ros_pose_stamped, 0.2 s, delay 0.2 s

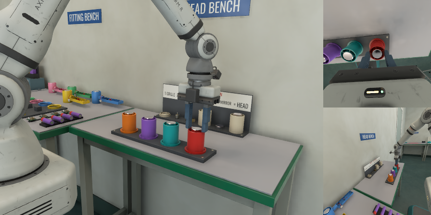R 480 -226 88, -1 0 -100, 0 -100 0, 42. Camera -137 -569 315, 77 59 -24, 61 -79 2
pose: {position: {x: 0.4800, y: -0.2263, z: 0.0881}, orientation: {x: -1.000, y: -0.002, z: 0.005, w: 0.001}}
gripper: {position: 0.0422}

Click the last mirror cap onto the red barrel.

pose: {position: {x: 0.4783, y: -0.2262, z: 0.1339}, orientation: {x: -1.000, y: -0.002, z: 0.005, w: 0.001}}
gripper: {position: 0.0803}
